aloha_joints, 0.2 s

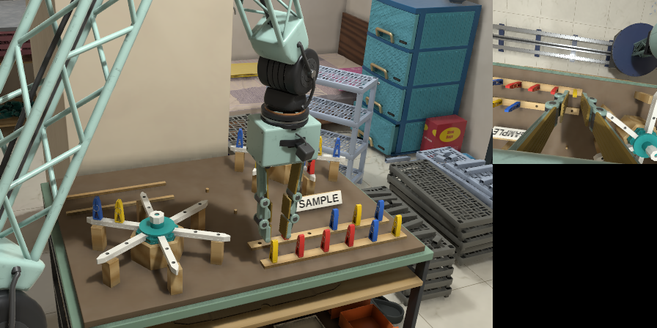R joints 60 29 119 0 32 120, 350 -559 879, 0 0 -100, 0 100 0, 32. Torso joints 22. Base. Camera -568 -77 1538, 82 -36 -45, -39 -92 5
[1.050, 0.514, 2.075, -0.004, 0.553, 2.095, 0.18, 0.022, 0.000, 0.000, 0.000]

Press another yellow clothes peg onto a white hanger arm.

[1.051, 0.533, 2.085, -0.006, 0.524, 2.095, 0.18, 0.022, 0.000, 0.000, 0.000]
